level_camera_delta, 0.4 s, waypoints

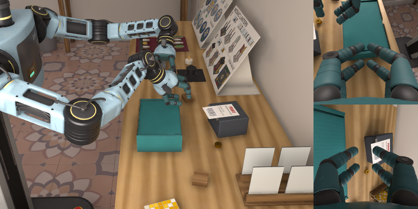R 85 624 1049, 61 73 30, 76 -65 3, 25, tips 18 -21 131, 19 20 131, -19 20 131, -19 -20 131. L 17 620 1176, -12 67 -73, -99 0 15, 3, tips 18 10 129, 19 -9 128, -19 -9 128, -19 9 128. Base. Camera 766, 0 53 85, 100 1 0

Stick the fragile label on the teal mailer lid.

R563512486483506468501t500500500i500500500m500501500r500500500 L500501500500500500514t500506503i500493503m500493503r500507504 B500500500
